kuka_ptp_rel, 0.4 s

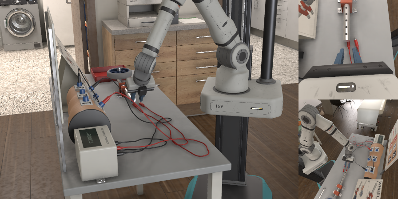R joints 44 29 121 -46 49 140, 279 -378 50, -47 -31 -83, -55 84 -1, 27. Torso joints 434. Base. Camera 1863 97 624, -91 -24 -33, -25 97 -3

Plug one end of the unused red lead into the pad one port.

PTP_REL {A1 3.51, A2 2.77, A3 2.01, A4 -6.64, A5 -5.03, A6 3.20}
